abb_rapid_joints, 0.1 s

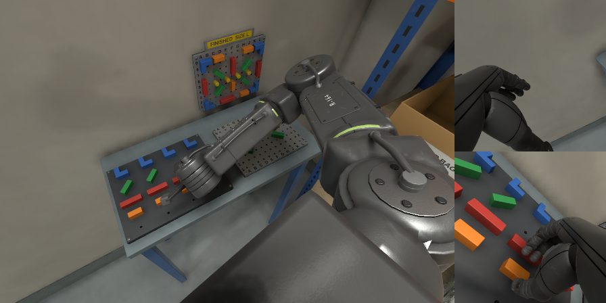R joints 75 47 -112 129 23 -81 107, 418 -142 931, 0 0 -100, 99 -15 0, 30, tips 12 18 104, 20 60 105, 5 61 105, -8 34 55, -18 33 50. L joints 143 61 -128 129 81 -67 67, 460 221 1209, 0 0 -100, -100 0 0, 81, tips 13 10 103, 18 -89 104, 3 -90 105, -11 -90 102, -24 -88 86. Torso joints 818. Base. Head -38 53. Camera 111 -46 1480, 47 -38 -80, -62 -78 0
T_ROB_R: MoveAbsJ [75.3,46.6,-111.9,129.4,23.1,-80.6,106.9], vmax, fine, tool0;
T_ROB_R: g_MoveTo 29.7;
T_ROB_R: Set_thumb [12.4,18.2,104.3];
T_ROB_R: Set_index [20.4,60.2,105.1];
T_ROB_R: Set_middle [5.1,60.7,105.2];
T_ROB_R: Set_ring [-8.4,33.6,55.4];
T_ROB_R: Set_little [-18.2,33.1,50.1];
T_ROB_L: MoveAbsJ [143.3,60.8,-127.8,128.9,81.0,-66.9,67.3], vmax, fine, tool0;
T_ROB_L: g_MoveTo 80.6;
T_ROB_L: Set_thumb [12.6,10.3,103.3];
T_ROB_L: Set_index [17.7,-89.0,104.3];
T_ROB_L: Set_middle [3.3,-89.5,105.2];
T_ROB_L: Set_ring [-10.5,-90.1,102.1];
T_ROB_L: Set_little [-23.7,-87.9,85.7];
Set_torso [818.2];
Set_base [0.0,0.0,0.0];
Set_head [-38.5,52.9];

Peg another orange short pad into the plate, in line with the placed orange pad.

T_ROB_R: MoveAbsJ [75.6,46.5,-112.2,129.4,23.2,-80.4,107.1], vmax, fine, tool0;
T_ROB_R: g_MoveTo 29.5;
T_ROB_R: Set_thumb [12.6,18.1,104.3];
T_ROB_R: Set_index [20.5,59.4,105.1];
T_ROB_R: Set_middle [5.1,60.8,105.2];
T_ROB_R: Set_ring [-8.5,33.8,55.1];
T_ROB_R: Set_little [-18.0,33.2,50.2];
Set_base [-0.1,-0.1,0.0];
